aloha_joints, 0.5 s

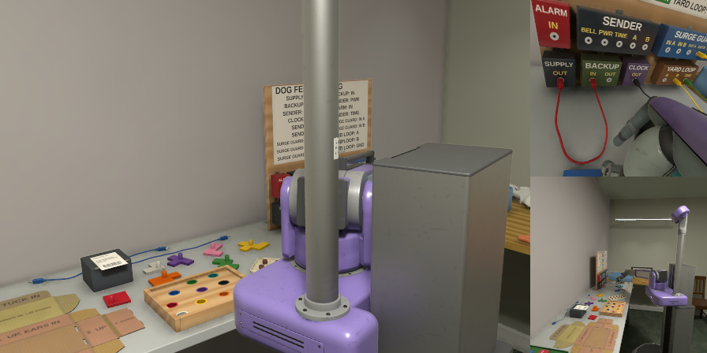R joints 71 82 165 36 -57 -24, 403 -626 96, 30 28 -91, 62 -78 -3, 7, tips 16 29 122, 15 66 123, 6 36 87, -9 32 78, -18 33 70. Torso joints 686. Base. Camera -450 776 626, 63 -74 -22, -76 -64 -3
[1.231, 1.433, 0.165, 0.626, -1.002, -0.415, 0.08, 0.016, 0.029, 0.122, 0.015, 0.066, 0.123, 0.006, 0.036, 0.087, -0.009, 0.032, 0.078, -0.018, 0.033, 0.070, 0.686, 0.000, 0.000, 0.000]

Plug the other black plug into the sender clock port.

[1.309, 1.399, 0.233, 0.685, -0.919, -0.311, 0.08, 0.015, 0.029, 0.122, 0.015, 0.066, 0.123, 0.007, 0.036, 0.086, -0.009, 0.032, 0.077, -0.018, 0.033, 0.071, 0.686, 0.000, 0.000, 0.000]
